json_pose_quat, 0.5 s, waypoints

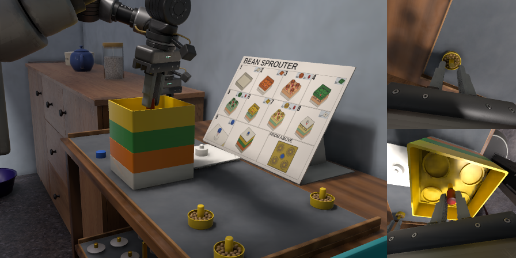R 433 -35 189, -12 19 -97, -87 -50 0, 18. L 624 306 71, 0 0 -100, -97 -26 0, 25. Camera 99 -833 341, 47 85 -24, 88 -48 1
{"right": {"position": [0.433, -0.035, 0.189], "rotation": [0.055, -0.860, 0.497, 0.099], "gripper": 0.018}, "left": {"position": [0.624, 0.306, 0.071], "rotation": [0.001, 0.792, -0.610, -0.001], "gripper": 0.025}}

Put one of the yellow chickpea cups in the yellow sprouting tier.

{"right": {"position": [0.433, -0.034, 0.184], "rotation": [0.056, -0.860, 0.497, 0.099], "gripper": 0.000}, "left": {"position": [0.623, 0.307, 0.065], "rotation": [0.002, 0.792, -0.610, 0.000]}}
